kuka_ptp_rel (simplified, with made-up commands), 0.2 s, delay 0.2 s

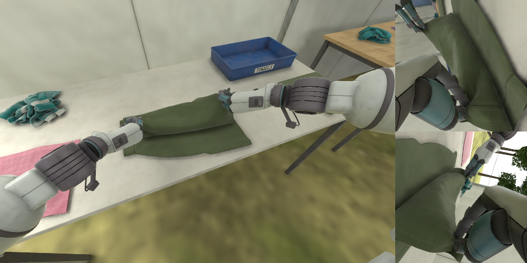R joints 101 91 -91 135 31 -7 -29, 623 -292 154, 91 1 -41, -1 100 0, 0, tips 21 51 152, 29 68 154, 6 67 153. L joints 70 56 -61 133 13 -39 -23, 666 79 92, 90 2 -43, -2 100 0, 0, tips 21 -53 151, 31 -70 155, 7 -62 152. Torso joints 391. Base. Head -20 52. Camera 221 -26 534, 58 -21 -78, -34 -94 0

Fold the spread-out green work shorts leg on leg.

R: PTP_REL {A1 2.58, A2 -2.17, A3 0.72, A4 -2.59, A5 13.15, A6 -2.13, A7 -10.62}
L: PTP_REL {A1 1.75, A2 -0.27, A3 -0.31, A4 -0.89, A5 2.13, A6 -0.08, A7 -0.80}
